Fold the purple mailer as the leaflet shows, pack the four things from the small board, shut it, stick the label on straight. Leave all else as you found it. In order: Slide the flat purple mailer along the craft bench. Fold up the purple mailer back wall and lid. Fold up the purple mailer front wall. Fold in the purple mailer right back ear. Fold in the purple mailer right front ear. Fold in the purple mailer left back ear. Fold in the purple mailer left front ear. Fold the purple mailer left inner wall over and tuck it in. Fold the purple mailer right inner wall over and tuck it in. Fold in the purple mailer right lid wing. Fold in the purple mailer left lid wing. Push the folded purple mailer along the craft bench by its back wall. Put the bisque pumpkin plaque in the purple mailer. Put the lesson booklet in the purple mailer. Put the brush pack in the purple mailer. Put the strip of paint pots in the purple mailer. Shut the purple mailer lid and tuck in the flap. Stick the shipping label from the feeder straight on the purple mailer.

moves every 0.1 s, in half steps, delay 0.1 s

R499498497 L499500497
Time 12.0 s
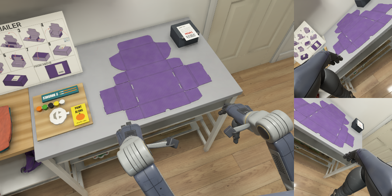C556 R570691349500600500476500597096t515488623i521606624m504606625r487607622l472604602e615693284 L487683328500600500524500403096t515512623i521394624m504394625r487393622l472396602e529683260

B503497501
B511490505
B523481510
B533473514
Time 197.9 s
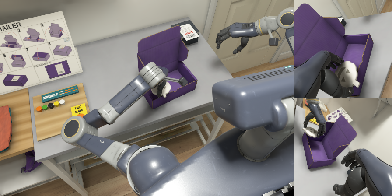C556 R579674431475597507407474528058t515510624i521583625m504583625r488584622l473586609e656677374 L511698398499600499477499403071t515492625i521404627m504407625r487409621l472408608e442673336

L527540579
L515564562
L504584534e517538500
L498592510e506544485
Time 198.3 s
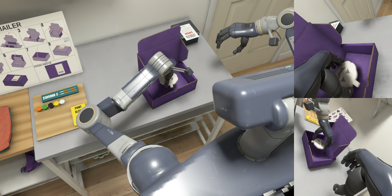C556 R579674431475597507407474528058t515510624i521583625m504583625r488584622l473586609e656677374 L520707417500600499471499404071t515492625i521404627m504407625r487409621l472408608e452676346

L496570499
L495538496
L497522497
L499520497
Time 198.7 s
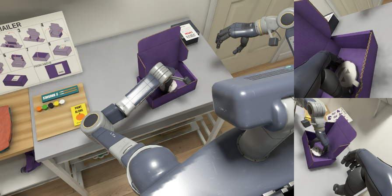C556 R579674431475597507407474527058t515510624i521583625m504583625r488584622l473586609e656677374 L520722419500600500471500404071t515492625i521404627m504407625r487409621l472408608e453683343

L498512499
hold
hold
Lt500491500i500501500m500506500
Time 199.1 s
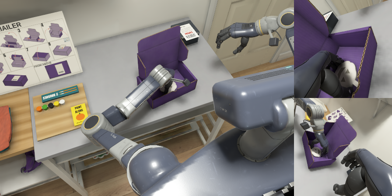C556 R579674430475597507407474527058t515510624i521583625m504583625r488584622l473586609e656677374 L520724419500600500471500404071t515492625i521404627m504407625r487409621l472408608e453684343

Lt500497500i500501500m500502500
Lt500501500i500499500m500499500r500499500l500499500
Lt500502500i500498499m500498500r500497500l500498499
Lt500503500m500496500r500496500l500497499
Lt500504500m500495500r500495500l500495498
Lt500512500i500493498m500495500r500493500l500492497
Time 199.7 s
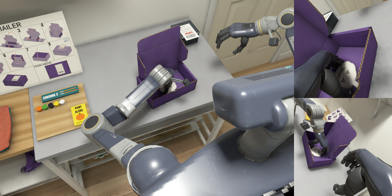C556 R579674431475597507407474528058t515510624i521583625m504583625r488584622l473586609e656677374 L520724419500600500471500404075t515495625i521405627m504405625r487406622l473407608e453684343

Lt500514499i500489497l500494497
Lt500512498i501486496
Li501489496
Lt500499500i500501500l499498499
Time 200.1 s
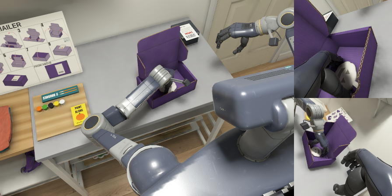C556 R579674431475597507407474528058t515510624i521583625m504583625r488584622l473586609e656677374 L520724419500600501471501404095t515509624i521396625m504400625r487399622l473401605e453685342

Lt500492502i500505501m500502500
L499500497t500486503i500507502m500503500
L499488497t500499501i500497499m500500501
L499470497i500496499
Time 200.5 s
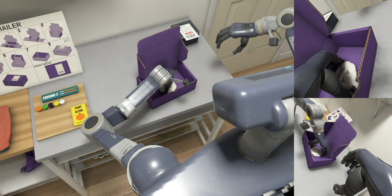C556 R579674431475597507407474528058t515510624i521583625m504583625r488584622l473586609e656677374 L520724419500600500472500404085t515502625i521403627m504401625r487399622l472401605e453685342

L499436497i500493498m500498500e496464516
L498410493e493450519
L492404476e487452510
L488416454e479464494
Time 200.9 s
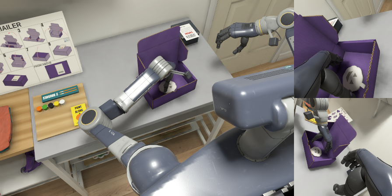C556 R579674431475597507407474528058t515510624i521583625m504583625r488584622l473586609e656677374 L520710418500600500471500404093t515506625i521397625m504400625r487399622l472401605e452678345

L476442430e468482472
L465468413e460496454
L451482412498508499500
L437490420498516499500
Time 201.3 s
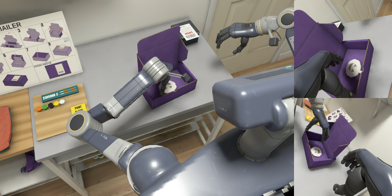C556 R579674431475597507407474527058t515510624i521583625m504583625r488584622l473586609e656677374 L514698403500600501471501404093t515506625i521397625m504399625r487399622l472401605e444673339

L423494433500522500500
L412496444499526502500
L408498449497528501500e468518401
L407498451498528499500e479516406
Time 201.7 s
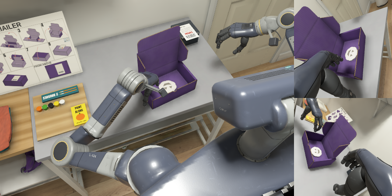C556 R579674431475597507407474528058t515510624i521583625m504583625r488584622l473586609e656677374 L497697389499600501455500411093t515506625i521397625m504399625r487399622l472401605e435679319

L406500459498528499500e488516420
L403502469500528500500e496514438
L400506482500528500500e498508456
L398508492499528502500
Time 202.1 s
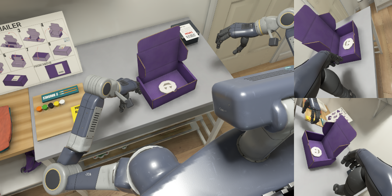C556 R579674430475597507407474528058t515510624i521583625m504583625r488584622l473586609e656677374 L476697381500600500437501422093t515506625i521397625m504399625r487399622l472401605e431682301

L398508497499528502500
L399508499499528502500
L399510499499528502500
L399510499500528500500e492474520
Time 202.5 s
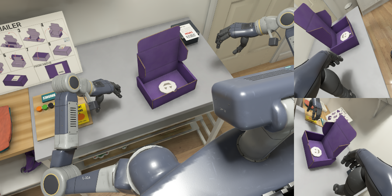C556 R579674431475597507407474528058t515510624i521583625m504583625r488584622l473586609e656677374 L456699381500600500424500435093t515506625i521397625m504399625r487399622l472401605e431682298

L399510499502528501500e490464526
L399510501501528503500
L399510501499528502500
L406508500499526502500
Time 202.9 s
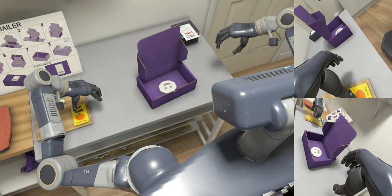C556 R579674430475597507407474527058t515510624i521583625m504583625r488584622l473586609e656677374 L431702381501600500411501455093t515506625i521397625m504399625r487399622l472401605e429675303

L442504499501516503500
L481500499
hold
hold
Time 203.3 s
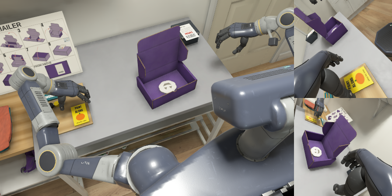C556 R579674431475597507407474527058t515510624i521583625m504583625r488584622l473586609e656677374 L421703382500600500407500464093t515507625i521397625m504399625r487399622l472401605e429670311

L501526496t500497500i500503500m500504500r500503500l500501501
L502554494i500504500
L502566494i500503500m500503500r500503500e505528493
L501562496e505522493
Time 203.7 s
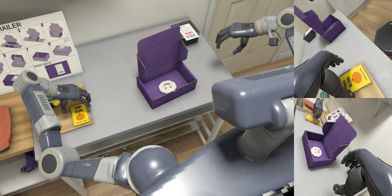C556 R579674431475597507407474528058t515510624i521583625m504583625r488584622l473586609e656677374 L421710381500600500407500464085t515504625i521404627m504403625r487402622l472402606e430673310

L501558496i500496498
L501552498
L501530498t500498500i500493498m500501500
Lt500493501i500495499m500502500
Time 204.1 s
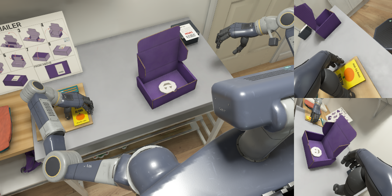C556 R579674431475597507407474528058t515510624i521583625m504583625r488584622l473586609e656677374 L421723381500600500407500464084t515503625i520405627m504403625r487403622l472402606e431678309

Lt500500499i501497498m500500501
Lt500501500m500499500
Lt500498500i500501499m500503500r500504500l500501501
Lt500495500i500504500r500505500
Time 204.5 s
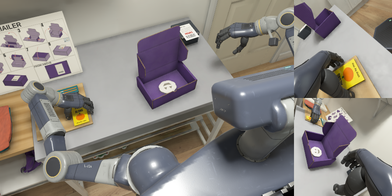C556 R579674430475597507407474527058t515510624i521583625m504583625r488584622l473586609e656677374 L421723381500600500407500464084t515502624i521402626m504403626r487403622l472402606e431679309

Lt500496500i500505500m500505500r500505500l500503501
Lt500496500i500505500m500505500r500505500l500505502
Lt500495500i500504500m500505500r500505500l500506502
Li500505500m500505500r500505500l499506501
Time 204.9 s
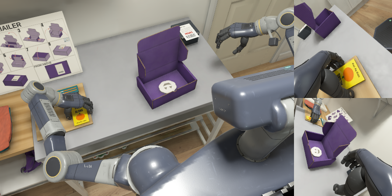C556 R579674431475597507407474528058t515510624i521583625m504583625r488584622l473586609e656677374 L421723381500600500407500464075t515498624i521407625m504409625r487410621l473409608e431679309

Lt500495500i500505500m500501500r500505500l499504500
Lt500495500i500505500r500505500l499500499
Lt500495500i500505500r500505500
Lt500495500i500501500r500505500l499497498
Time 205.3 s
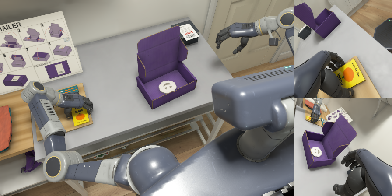C556 R579674431475597507407474528058t515510624i521583625m504583625r488584622l473586609e656677374 L421723381500600500407500464069t515495624i521413625m504409625r487416621l473417611e431679309

Lt500499500r500501500l499497498
Lt500495500i500503500l499497498
Lt500489500i500505500m500503500l499497498
Lt501486500i500507500m500504500l499497498
